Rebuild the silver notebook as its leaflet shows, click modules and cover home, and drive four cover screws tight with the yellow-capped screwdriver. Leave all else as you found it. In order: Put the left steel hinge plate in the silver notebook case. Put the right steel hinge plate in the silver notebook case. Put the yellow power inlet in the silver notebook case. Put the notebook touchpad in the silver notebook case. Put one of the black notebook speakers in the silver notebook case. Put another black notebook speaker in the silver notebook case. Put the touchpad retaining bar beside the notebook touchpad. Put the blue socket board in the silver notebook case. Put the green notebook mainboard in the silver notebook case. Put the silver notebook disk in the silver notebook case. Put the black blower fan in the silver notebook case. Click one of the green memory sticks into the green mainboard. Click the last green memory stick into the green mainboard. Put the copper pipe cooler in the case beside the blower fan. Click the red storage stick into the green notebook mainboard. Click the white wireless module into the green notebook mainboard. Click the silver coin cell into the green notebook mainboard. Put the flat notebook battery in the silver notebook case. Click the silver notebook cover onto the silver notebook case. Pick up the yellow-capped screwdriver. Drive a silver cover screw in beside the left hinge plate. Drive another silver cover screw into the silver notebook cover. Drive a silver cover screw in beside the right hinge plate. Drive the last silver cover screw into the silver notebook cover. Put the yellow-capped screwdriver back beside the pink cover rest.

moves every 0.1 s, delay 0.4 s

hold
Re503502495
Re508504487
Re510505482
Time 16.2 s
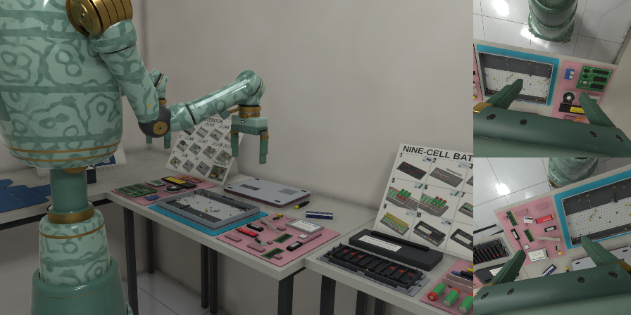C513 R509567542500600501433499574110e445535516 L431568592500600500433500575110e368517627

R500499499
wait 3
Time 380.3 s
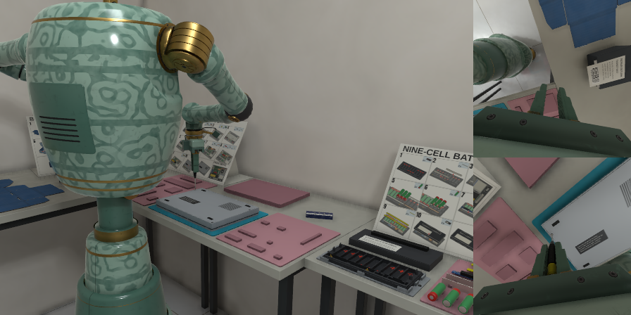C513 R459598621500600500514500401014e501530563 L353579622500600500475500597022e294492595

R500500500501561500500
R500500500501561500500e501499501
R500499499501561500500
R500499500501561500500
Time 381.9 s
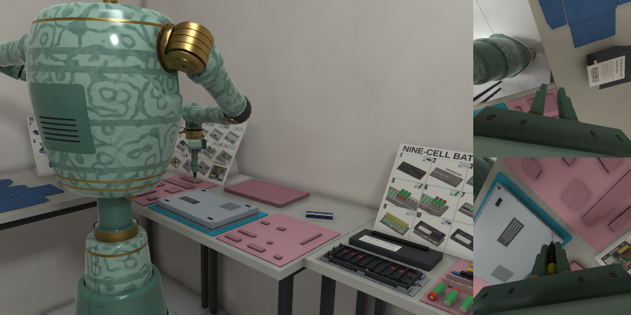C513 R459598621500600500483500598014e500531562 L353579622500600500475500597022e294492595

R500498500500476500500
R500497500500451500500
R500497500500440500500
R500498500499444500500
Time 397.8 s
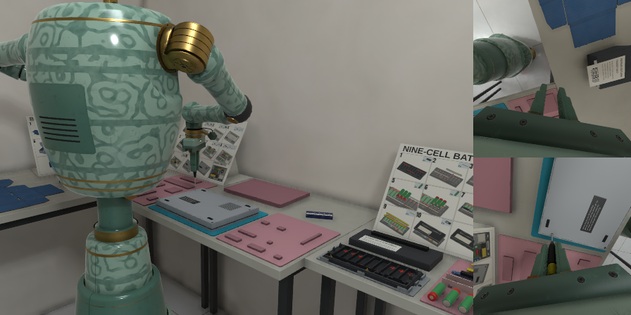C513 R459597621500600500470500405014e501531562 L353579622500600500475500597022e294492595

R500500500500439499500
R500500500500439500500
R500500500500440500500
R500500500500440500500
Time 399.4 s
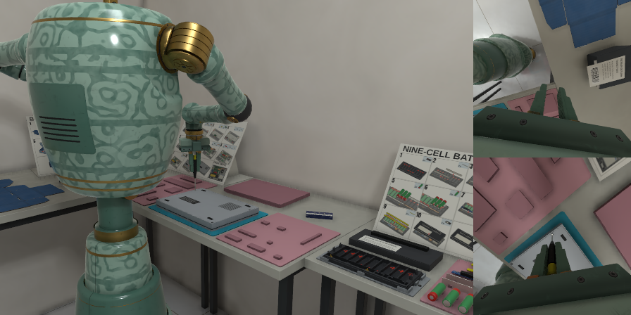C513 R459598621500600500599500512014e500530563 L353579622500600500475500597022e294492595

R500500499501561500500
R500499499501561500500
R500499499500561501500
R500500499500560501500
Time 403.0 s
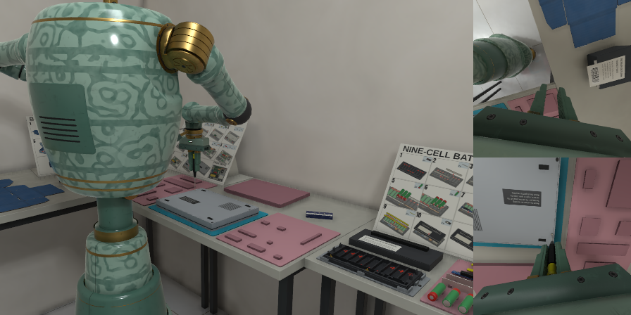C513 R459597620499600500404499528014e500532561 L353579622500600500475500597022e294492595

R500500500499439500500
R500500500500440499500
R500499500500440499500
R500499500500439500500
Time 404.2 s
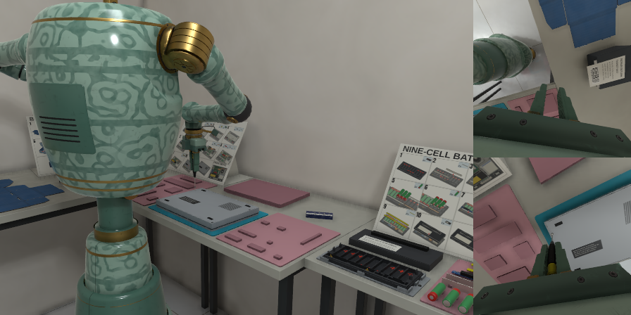C513 R459597621501600500572500431014e501530562 L353579622500600500475500597022e294492595

R500500500500464500500
R500500500500486500500
hold
hold
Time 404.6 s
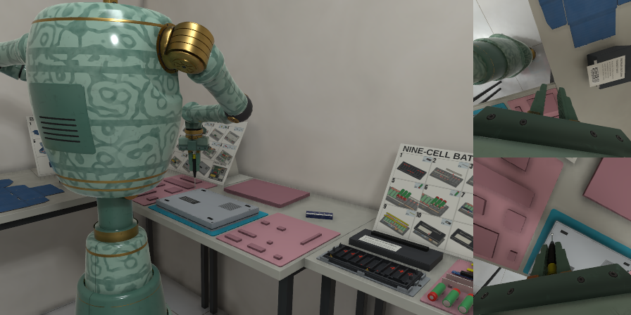C513 R459597621500600501599500512014e501530562 L353579622500600500475500597022e294492595

hold
hold
hold
hold
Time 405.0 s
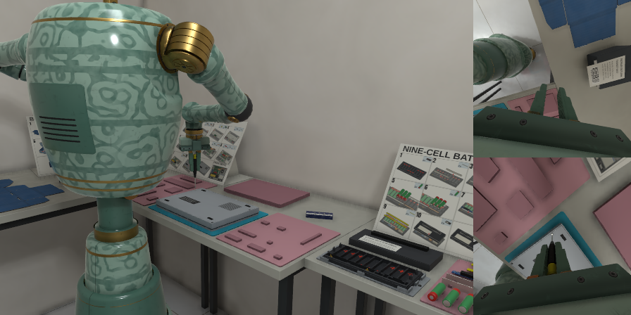C513 R459598621500600500594500533014e501530562 L353579622500600500475500597022e294492595

hold
R500501500500487500500
R500502500499474500500
R500502499499469500500
R500500499500476500500
R500500500500507500500
R500500500500540500500
R500500500501557500500
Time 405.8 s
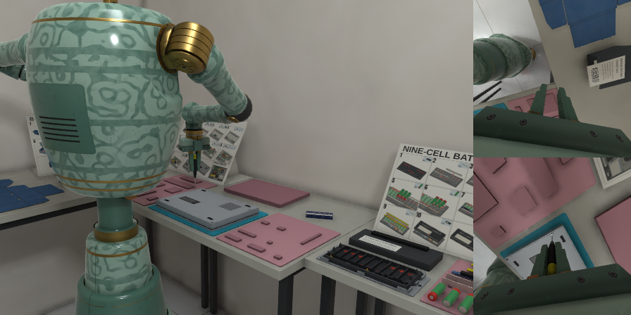C513 R459598621500600500584500555014e500530563 L353579622500600500475500597022e294492595

R500500499501560499500
R500500499501561500500
R500500499501561500500
R501500499501561500500
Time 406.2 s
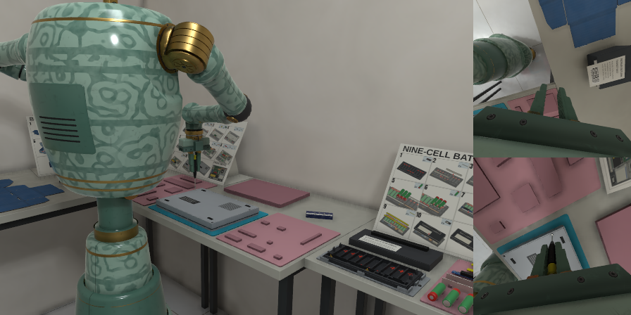C513 R459598621500600500594500534014e500531562 L353579622500600500475500597022e294492595

R500500499500561500500
R500500499500560501500
R500500499500561501500e501498500
R501499499500561501500
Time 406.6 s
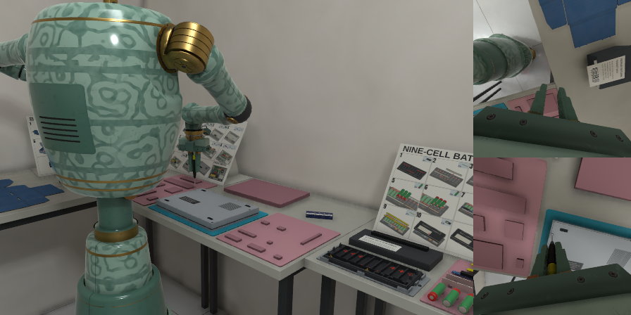C513 R459598621500600501579500439014e500531562 L353579622500600500475500597022e294492595

R501499500500561500500
R500500500500561500500
R499500500500561500500
R499500499500561500500
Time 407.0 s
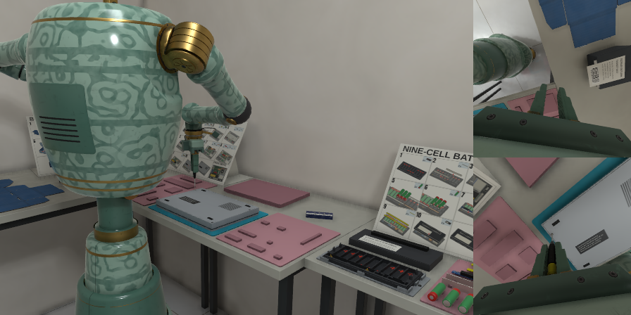C513 R459598621500600500514500401014e500531562 L353579622500600500475500597022e294492595

R499500499500560500500
R500500500500561500500
R500499500501561500500
R500499500501561500500
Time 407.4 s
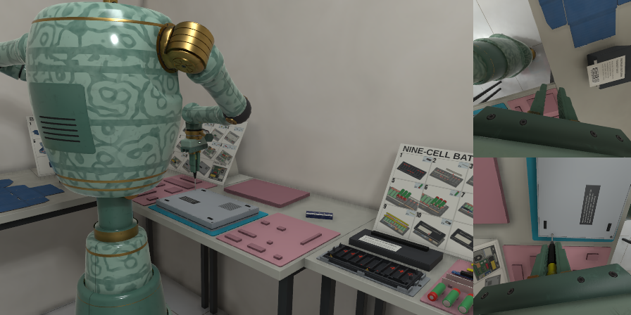C513 R459598621500600500432500427014e500532562 L353579622500600500475500597022e294492595

R500500500501561500500
R500500500501561500500
R500500499501561500500
R500500499501561501500e502500500
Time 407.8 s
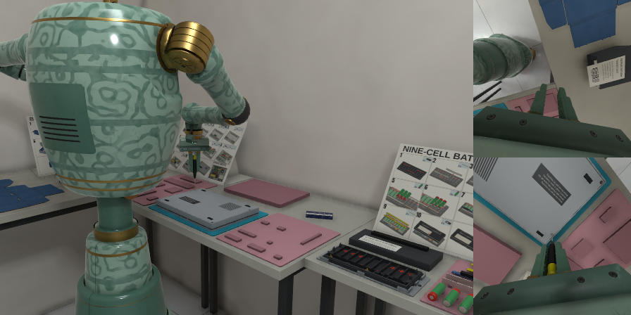C513 R459598621500600500402500518014e499533561 L353579622500600500475500597022e294492595

R500500499501557501500
R500500500500536500500
R500500500500514500500
hold
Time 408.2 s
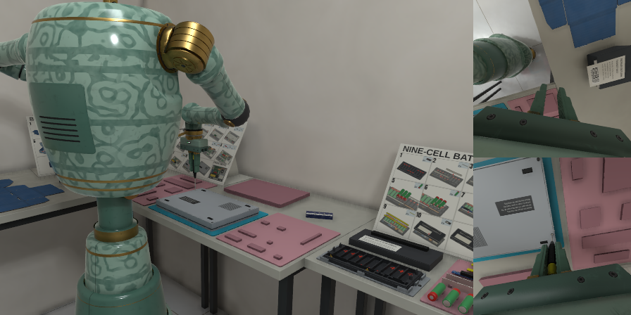C513 R459598621500600500443500582014e499533561 L353579622500600500475500597022e294492595

hold
hold
hold
hold
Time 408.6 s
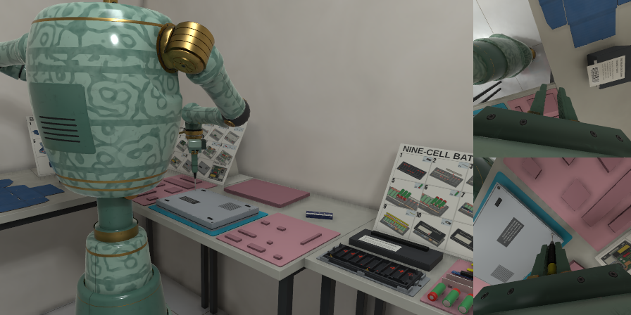C513 R459598621500600500483500599014e499533561 L353579622500600500475500597022e294492595

R500498499500475500500
R500497499500450500500
R500497500499440500500
R500498500499441500500
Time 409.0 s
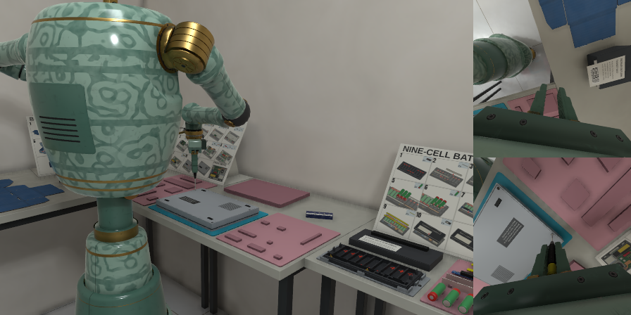C513 R459598621500600500483500598014e499533561 L353579622500600500475500597022e294492595

R500499500499440500500
R500499500499440500500
R500499500500440500500
R500499500500443500500
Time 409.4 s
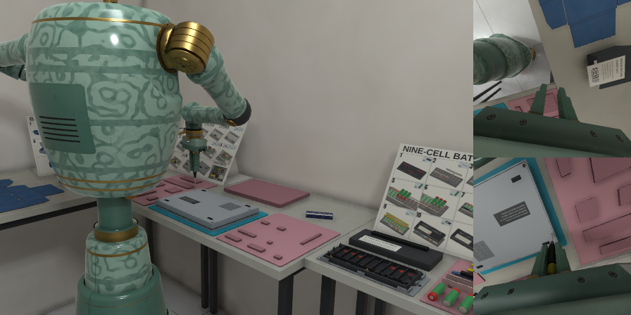C513 R459598621500600500425500566014e500532561 L353579622500600500475500597022e294492595

R501500500500463499500
R500500500
hold
R500499499500500500500
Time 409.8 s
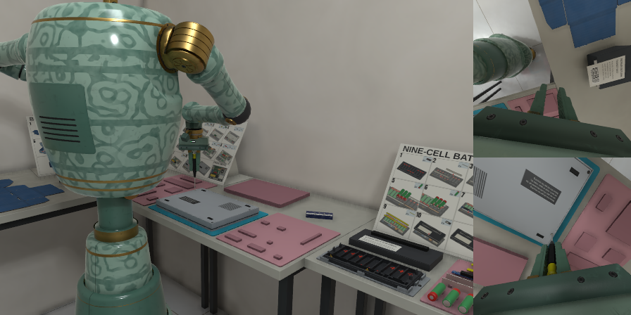C513 R459597621499600499401499485014e500532562 L353579622500600500475500597022e294492595

hold
hold
R500500500
hold
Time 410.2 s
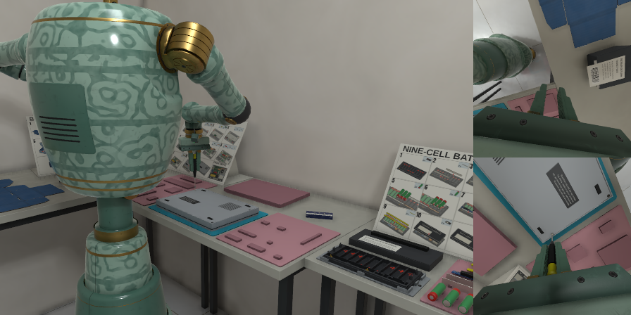C513 R459597621500600499407500463014e500532562 L353579622500600500475500597022e294492595

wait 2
R500500499500475500500
R500500500500450500500
R500500500500440500500
R500500500500440500500
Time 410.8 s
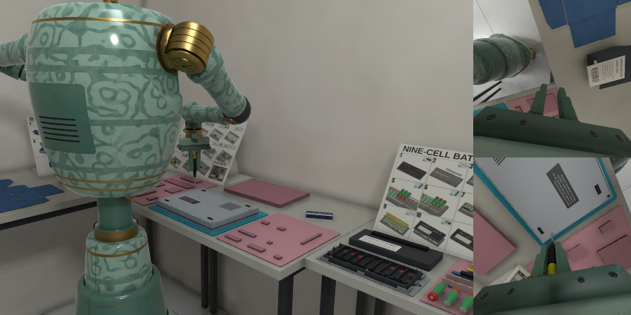C513 R459597621500600499408500460014e500532562 L353579622500600500475500597022e294492595

R501500499500439499500
R501500500500439499500
R500500500500440500500
R500500500499439500500
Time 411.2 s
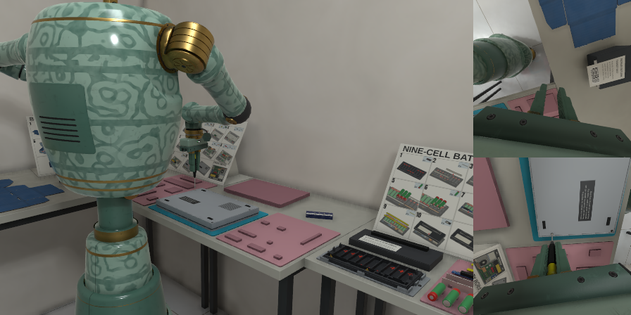C513 R459598621500600500471500404014e500531562 L353579622500600500475500597022e294492595

R500500500499439500500
R500500500500439500500
R500500500500439500500
R500500500500439500500
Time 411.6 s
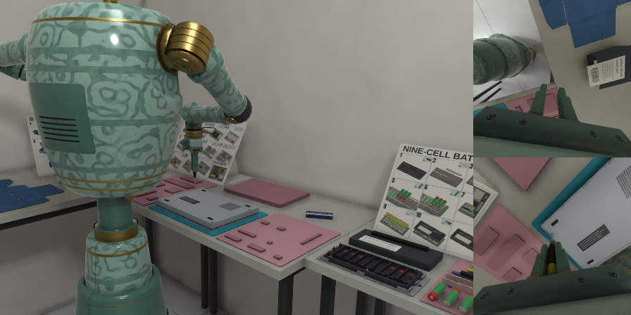C513 R459598621500600500556500417014e501531562 L353579622500600500475500597022e294492595

R499499500499439500500
R499499500500439500500
R500500500500439500500
R500501500500447500500
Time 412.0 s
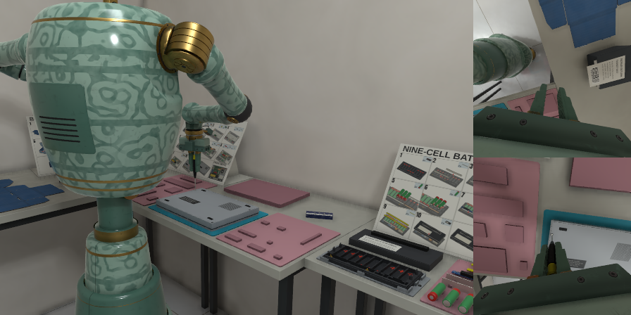C513 R459598621500600500598500480014e501531562 L353579622500600500475500597022e294492595

R500500500500488500500
R500500500500533500500
R500500499501556500500
R500500499501560499500
